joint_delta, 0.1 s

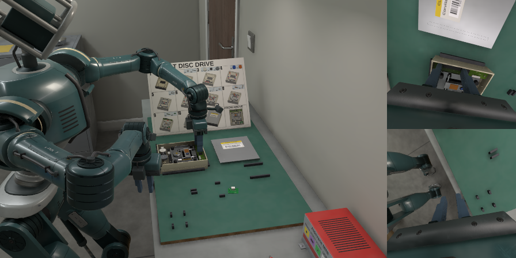R joints 92 41 -103 129 -96 70 1, 330 -90 91, 1 17 -99, 100 -6 0, 22. L joints 84 45 -97 94 -95 80 -119, 485 219 55, -1 -1 -100, 19 -98 0, 45. Torso joints 410. Base. Camera 517 -985 762, -4 88 -47, 100 2 -3

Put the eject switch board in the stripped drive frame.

R500481508453519502469500 L536503488504526511498511 T496 B500500500
